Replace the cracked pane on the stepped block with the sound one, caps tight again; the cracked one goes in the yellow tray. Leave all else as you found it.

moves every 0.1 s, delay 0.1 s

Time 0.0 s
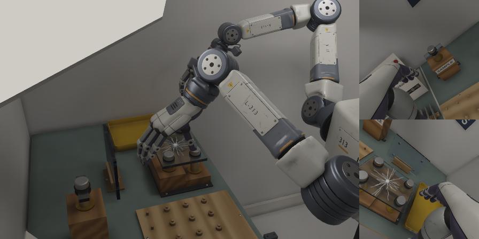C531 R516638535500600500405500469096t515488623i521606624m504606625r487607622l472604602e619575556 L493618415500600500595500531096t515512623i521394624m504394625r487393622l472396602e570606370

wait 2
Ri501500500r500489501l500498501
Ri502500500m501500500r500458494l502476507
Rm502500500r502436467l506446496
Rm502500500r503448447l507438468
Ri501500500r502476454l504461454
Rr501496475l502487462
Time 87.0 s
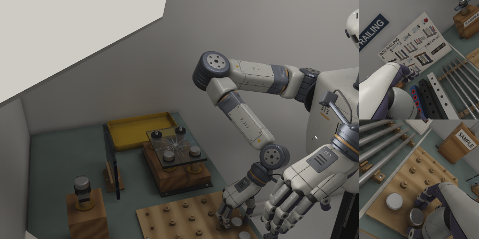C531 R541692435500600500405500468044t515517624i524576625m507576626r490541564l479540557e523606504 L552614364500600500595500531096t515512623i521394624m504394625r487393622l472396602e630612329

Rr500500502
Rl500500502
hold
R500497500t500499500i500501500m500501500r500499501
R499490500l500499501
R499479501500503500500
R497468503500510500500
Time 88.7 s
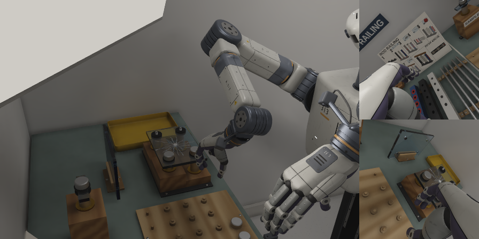C531 R518659456500600500435500576045t515517624i524577625m507577626r490540566l479539560e531581513 L552614364500600500595500531096t515512623i521394624m504394625r487393622l472396602e630612329

R459500539500537500500e497502517
R458501540500537500500
R458502540501537500500
R459503539501537500500
R464504535501534500500
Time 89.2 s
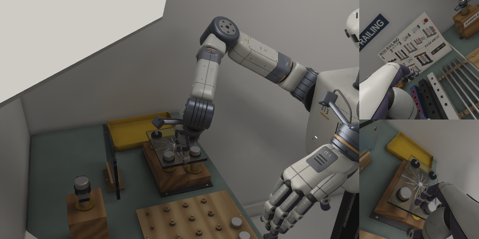C531 R497659476501600500498500600045t515517624i524577625m507577626r490540566l479539560e528585521 L552614364500600500595500531096t515512623i521394624m504394625r487393622l472396602e630612329

R473506526500526501500
R483507517500517501500
R492505507500508501500
hold
R500500500
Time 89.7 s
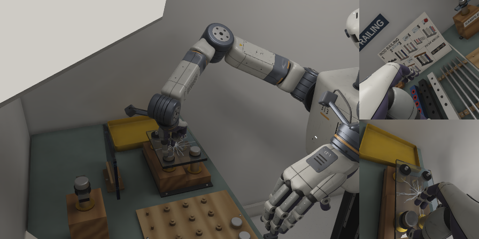C531 R490662482500600500519500598045t515517624i524577625m507577626r490540566l479539560e526590523 L552614364500600500595500531096t515512623i521394624m504394625r487393622l472396602e630612329

hold
R500500500
R500505500
R500510500
R500514500e498504497
R500515500
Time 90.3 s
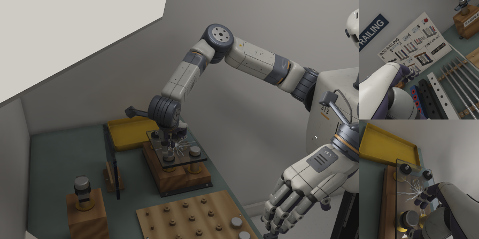C531 R490664482500600500519500598045t515517624i524577625m507577626r490540566l479539560e526591523 L552614364500600500595500531096t515512623i521394624m504394625r487393622l472396602e630612329

R500511500
hold
hold
Rt500504500i500496500m500496500
Rt500512500i500488500m500488500
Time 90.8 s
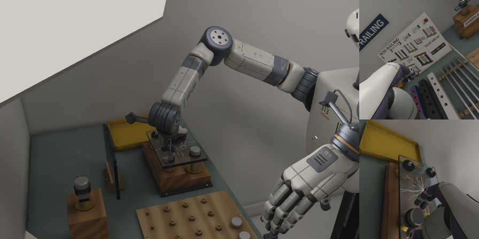C531 R490667482500600500519500598045t515517624i524577625m507577626r490540566l479539560e525592522 L552614364500600500595500531096t515512623i521394624m504394625r487393622l472396602e630612329

Rt500509500i500491500m500491500
Rt500506499i500497499m500497499l500500499
Rt501512497i499495498m499495497r500500497l500500498
Rt502521494i499491497m499490496l500500497
R500500500500498499500t502522494i499490498r500500497
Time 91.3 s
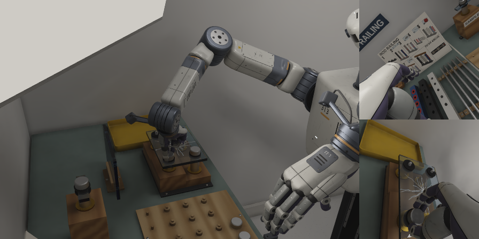C531 R490668482500600500518500598027t516526624i524567625m506568625r490540563l479539557e525592522 L552614364500600500595500531096t515512623i521394624m504394625r487393622l472396602e630612329

R500499501500481499500i499490498m500490497r500500497l501501497
R500499501500459500500t501521494m500490497r500500497
R501499501500443500500t500516496i499493499m500492498r500500497l501501498e510483526
R501499501500438500500t499516496m500493498r500500497l500500498
R500500501500438500500t499518495i499492498m500492497l500500498e509498546
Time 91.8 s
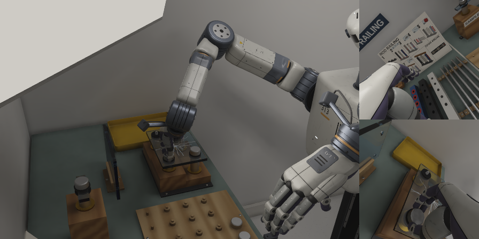C531 R490667482500600500446500584026t517526624i524567625m506567625r491540559l479540554e528587530 L552614364500600500595500531096t515512623i521394624m504394625r487393622l472396602e630612329

R500500501500438500500t499521493i499491497m500491496r500501497l500500498
R500500501499438500500t499522493l500501498
R500499501499437500500m500491497e516521564
R500499501499437500500r499501499
R499499502499438500500
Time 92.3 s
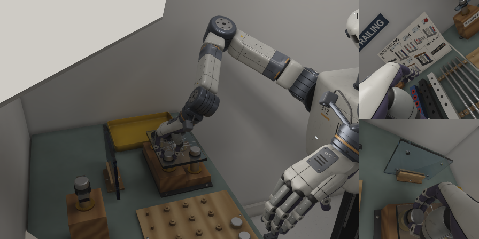C531 R491667482501600500400501507026t516526624i524567625m506568625r490541557l479541552e534594558 L552614364500600500595500531096t515512623i521394624m504394625r487393622l472396602e630612329

R499499501499442501500r499501499l500501499e522518546
R499499501499449501500
R499500501499454500500
R498500501499456500500t499521493r500502500
R498499501499457500500e502523511
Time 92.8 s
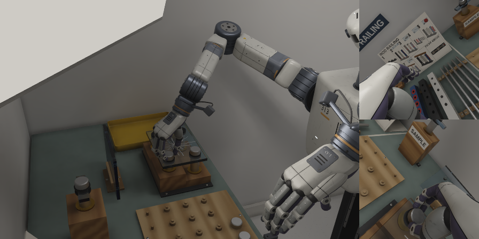C531 R491667482500600501434501425026t516526624i524567625m506568625r490542556l478542551e541602573 L552614364500600500595500531096t515512623i521394624m504394625r487393622l472396602e630612329

R498499500499458500500e496532506
R497499500499456499500e491540501
R497499500499454499500e486539492
R497499500499450499500e481535482
R498500500500444499500
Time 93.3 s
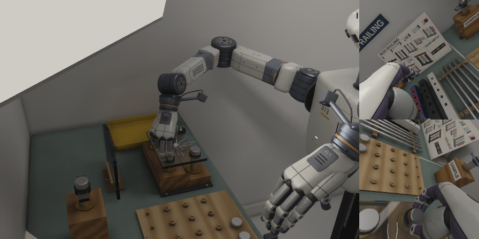C531 R491667482500600501495501400026t517527624i525567625m506568625r490543556l478542551e537618572 L552614364500600500595500531096t515512623i521394624m504394625r487393622l472396602e630612329

R498500499500440499500t498520494i498490498
R498499499499437499500
R498499499499437499500e472499445
R499500498500437499500
R499500498501437499500e481492443
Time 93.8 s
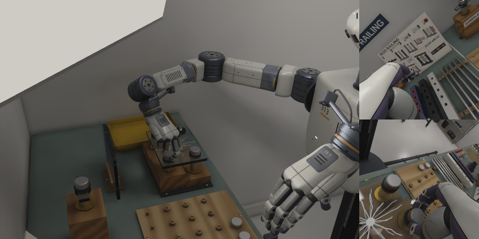C531 R490667483499600500582501443026t516527624i525567625m506568625r490543556l478542551e525621550 L552614364500600500595500531096t515512623i521394624m504394625r487393622l472396602e630612329

R500500498501436499500e485489445
R500500498501436499500e490474448
R500500498501437499500e497463455
R500499499501447499500t498512497i499495498m500494498e500464464
R500499499501467499500t500501500i500499500m500499500
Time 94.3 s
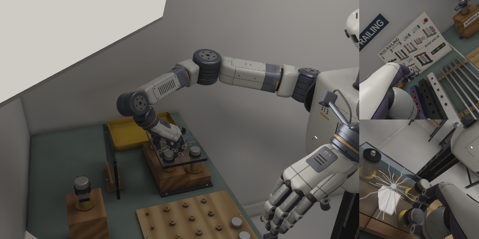C531 R490667482500600500592500539026t516526624i525567625m506568625r490543556l478542551e521610529 L552614364500600500595500531096t515512623i521394624m504394625r487393622l472396602e630612329

R501500499501496499500t500498500i500502500m500502500
R501500499500528500500t500496500i500504500m500504500e501501510
R500500500500551500500t499493500i500508500m500508500r500499502l500499501
R500500501500562500500t499493500i499508500m500506500r500498503l500498504e505501536
R500500501500564500500t499496500i499505500r500498507l500499503
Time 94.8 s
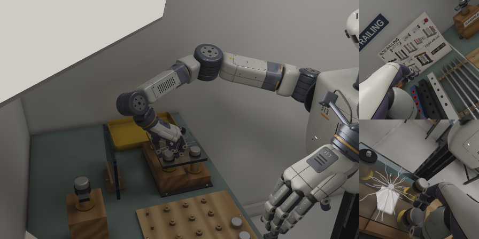C531 R490667482500600500600500498041t515519624i525575625m506575626r490542558l478541552e522609534 L552614364500600500595500531096t515512623i521394624m504394625r487393622l472396602e630612329

R500499500500564500500i499501500r500500504l501499505e515497553
R500499500499564500500r500499503
R500499500499564500500r500500502l500500503e524494557
R500500501499564500500l500500502e528490554
R500499500499564500500r500500502l500500502
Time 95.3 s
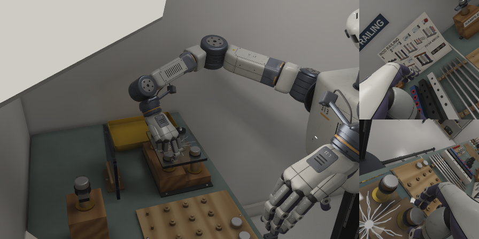C531 R490667482500600501548501412043t515518624i524576625m506576625r490541563l478540557e530607559 L552614364500600500595500531096t515512623i521394624m504394625r487393622l472396602e630612329

R501499500499561500500r500500502e530481539
R501499500499554500500
R501499500499549500500r500499501
R500500499499543501500r500499501l501499501e516466502
R500499499500538501500
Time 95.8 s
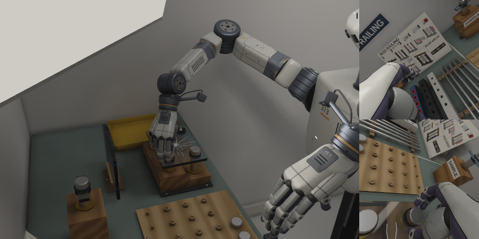C531 R490667482500600500457500409043t515518624i524576625m506576625r490540566l479539559e541596570 L552614364500600500595500531096t515512623i521394624m504394625r487393622l472396602e630612329

R500499500500534500500e509465488
R501500500500533500500e505478490
R501501500500534499500e500492493
R500501500500536500500e495502495
R498500499500538500500e489512495
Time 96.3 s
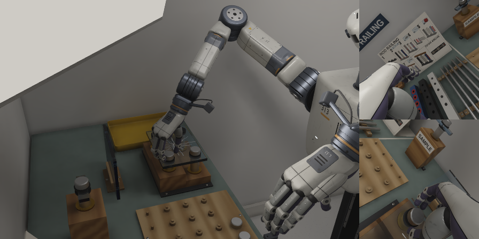C531 R491667482501600501419501441043t515518624i524576625m506576625r490540566l479539560e543586566 L552614364500600500595500531096t515512623i521394624m504394625r487393622l472396602e630612329

R498499499500543501500e483518491
R499499500500552501500e476523482
R500500500500559500500e471521468
R500501499500562500500
R499500499500563500500
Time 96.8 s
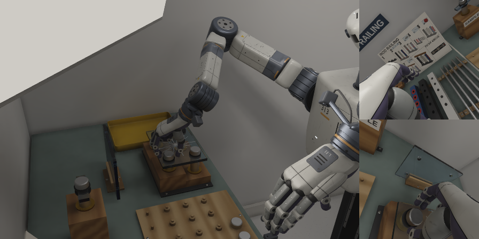C531 R490667482500600499403501522043t515518624i524576625m506576625r490540566l479539560e532595555 L552614364500600500595500531096t515512623i521394624m504394625r487393622l472396602e630612329

R500500499501564500500e480495442
R501500500501564499500e486492443
R501500500501564499500
R500500500501563499500t500510500i500489500m500489500
R500501500500564499500t500505500i500498500m500497500e492507463
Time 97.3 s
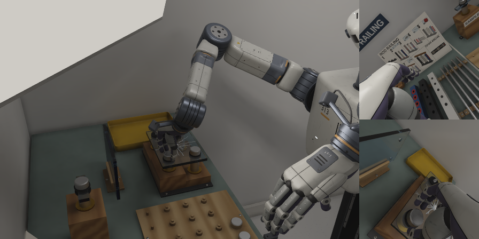C531 R490667482500600500471500596040t515519624i524574626m506574626r490540566l479539560e525594531 L552614364500600500595500531096t515512623i521394624m504394625r487393622l472396602e630612329

R500501500500553500500t500502500i500497500m500497500e497500470
R500500500500530500500t500501499i500498499m500498499
R501500500500510500500t501511498i499492499m500493498r500500498l500501498
R500499500t502519496i499488498m500489497r500500497l500500497
R500500500t502522494i499489497m500489496
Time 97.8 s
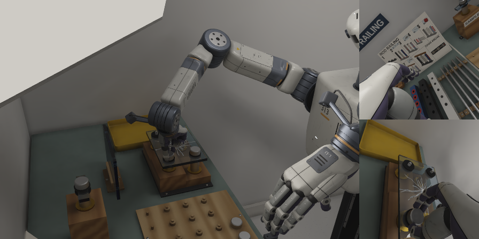C531 R490667482500600500518500598027t515525624i523567625m506568625r490540565l479539558e525595524 L552614364500600500595500531096t515512623i521394624m504394625r487393622l472396602e630612329

R500500500500497500500t502520494r500500497l501500497
R500500500500479500500m500490497r500500497
R500499500500457500500t501518495i499491498l501501498
R500499500500442500500m500491497r500500497l500500498e509485527
R500499500500438500500t501517495l500500498
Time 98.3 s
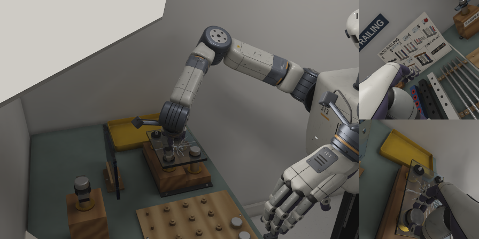C531 R490667482500600500473500596026t515526624i524566625m506567625r490540561l479540555e526592529 L552614364500600500595500531096t515512623i521394624m504394625r487393622l472396602e630612329

R499500500500438500500t501517496r500501497l500500498e513488542
R499500500500438500500i498492498m499492497l500501498
R500500500499438500500t501517496r500501498
R500500500499437500500i499493498r500501498e516520563
R500500501500437500500
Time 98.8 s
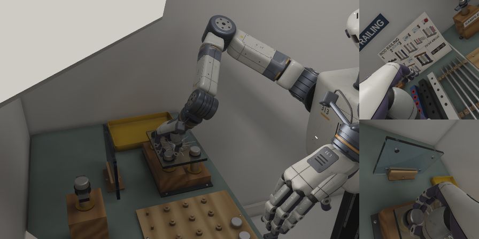C531 R490667482501600500403501525026t515525624i523566625m506567625r490541557l479540552e533592553 L552614364500600500595500531096t515512623i521394624m504394625r487393622l472396602e630612329

R500500501500438500500r499501499l500501499
R500500501500443500500
R500500500499450500500e517515531
R500500500499454500500t499516496m500493498r500502499
R499500500499457500500
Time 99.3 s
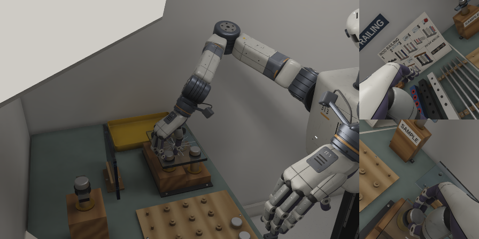C531 R491667482500600500425500434026t516525624i524567625m506567625r490543556l478541551e541601572 L552614364500600500595500531096t515512623i521394624m504394625r487393622l472396602e630612329

R499500500500458500500e501523510
R499500500500458500500e495533505
R499500500500456500500e490539499
R499500500500453499500e486541492
R499500501500448499500
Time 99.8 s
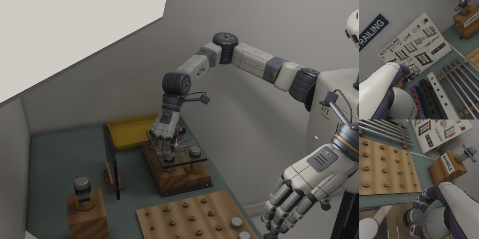C531 R491667482500600501488501401027t516525624i524567625m506567625r490543556l478541551e538615574 L552614364500600500595500531096t515512623i521394624m504394625r487393622l472396602e630612329

R499500500500443499500
R499500500500439500500
R499500500500437499500
R499500500500436499500e472500444
R499500499501436499500
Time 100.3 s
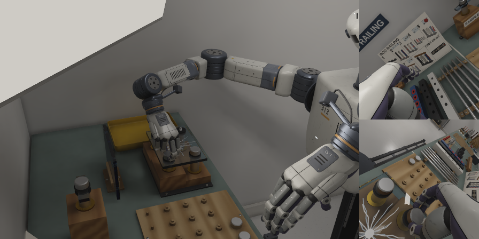C531 R490667482500600499570500429026t516526624i524567625m506568625r490543556l478541551e526622555 L552614364500600500595500531096t515512623i521394624m504394625r487393622l472396602e630612329

R500500499501436500500e479493441
R500500499501436500500e485487445
R500500499501436500500t498515496i499491498e491473450
R500500499502436500500e497461454
R500499500502448500500t499508498i499495499m500496499e500464465
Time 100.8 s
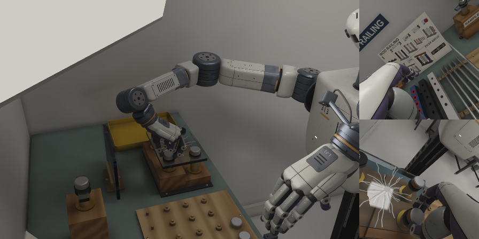C531 R490667482500600499594501534026t516526624i524567625m506568625r490543556l478541551e521613531 L552614364500600500595500531096t515512623i521394624m504394625r487393622l472396602e630612329

R500499500502469500500t501500500i499500500m500500501
R500500500502500500500t500498500i500502500m500502500
R500500500501531500500t500496500i500504500m500504500e501502511
R499500501501553500500t499493500i500507500m500508499r500499502l500499501
R499500501500562500500t499494500i500507500r500496504l501497503e506500537
